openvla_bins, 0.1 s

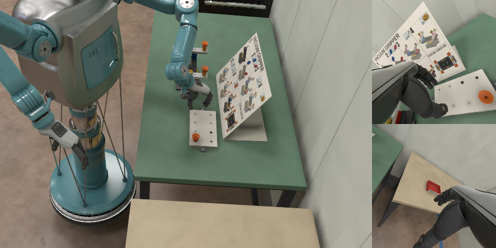R -357 97 1313, -8 69 72, 88 39 -27, 96, tips 15 -12 123, 21 106 124, 4 106 125. L 51 -76 1749, -9 68 73, -92 22 -32, 48, tips 15 -15 124, 21 -79 125, 4 -79 125. Base. Camera 2198, 8 -69 -72

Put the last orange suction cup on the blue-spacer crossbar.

128 128 128 128 128 128 255 128 128 128 128 128 128 128 128 128 127 146 124 128 130 130 128 128 128 128 128 128 128 128 128 128 128 128 128
